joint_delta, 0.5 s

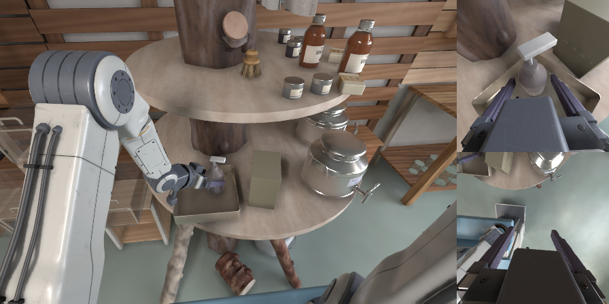R joints 50 -2 69 0 113 -50, 461 -398 522, 0 0 -100, 0 -100 0, 80. L joints -11 40 125 -42 -37 13, 751 -3 78, 54 -51 -67, -69 -73 0, 76. Torso joints 868. Camera 244 -8 637, 75 -8 -66, -10 -99 0

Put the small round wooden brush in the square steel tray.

R499500500500500501500 L396215591586788583500
